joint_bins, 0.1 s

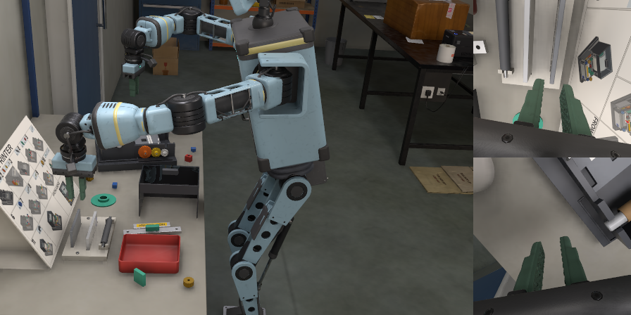R joints 111 42 -99 97 94 -85 -110, 499 -222 198, 0 0 -100, 27 96 0, 21. L joints 101 43 -100 49 99 -79 89, 593 450 127, -1 -4 -100, 99 -11 0, 21. Torso joints 488. Base. Camera 283 1873 959, -9 -89 -44, -100 6 7

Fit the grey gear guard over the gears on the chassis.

128 128 128 128 128 128 128 49 127 126 128 124 128 128 129 50 128 128 128 128
